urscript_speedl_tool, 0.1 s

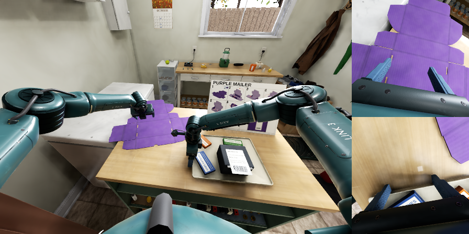R 73 526 347, -1 100 1, 10 -1 100, 100. L -189 446 563, -10 84 53, 98 -1 19, 90. Base. Camera 540, 0 63 78, 100 0 0

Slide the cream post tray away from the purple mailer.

speedl(in_tool([-0.018, 0.003, 0.000, 0.00, 0.00, 0.00]), a=5) # right
rq_move(23) # right
speedl(in_tool([0.000, 0.000, 0.000, 0.00, 0.00, 0.00]), a=5) # left
rq_move(46) # left
set_base([0.000, 0.000, 0.00])
